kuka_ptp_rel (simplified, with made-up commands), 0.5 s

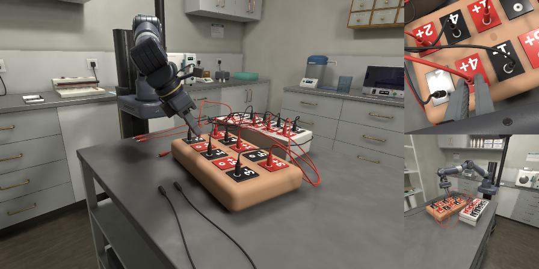R joints 29 74 25 31 88 -103, 686 -212 968, 17 49 -85, 95 -31 1, 11. Torso joints 549. Base. Camera 1148 -602 1170, -70 63 -34, 66 75 2

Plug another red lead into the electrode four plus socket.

PTP_REL {A1 -0.07, A2 1.21, A3 0.59, A4 0.05, A5 -1.57, A6 -0.87}
GRIP(0.1)
